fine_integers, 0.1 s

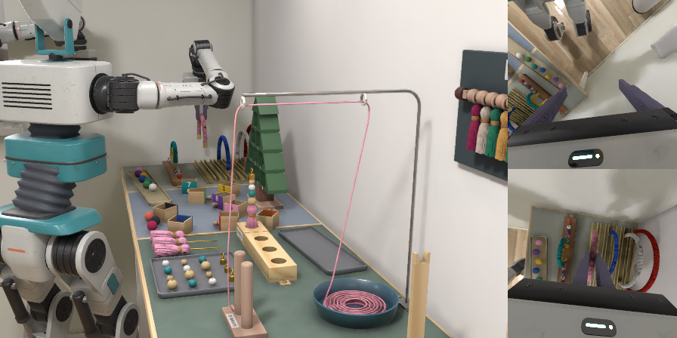R 597 -217 213, 26 15 -95, 56 -83 2, 15. L 420 180 289, 0 0 -100, 0 100 0, 128. Base. Camera -1427 -1182 548, 91 34 -23, 35 -94 0
59657,-21699,21323,-29034,-8991,-4634,1509,42010,18001,28895,12,-31412,0,12800,0,0,0

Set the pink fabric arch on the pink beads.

56699,-17706,19231,-28906,-9037,-4194,914,42011,18013,28890,13,-31418,5,12800,-13,-3,0
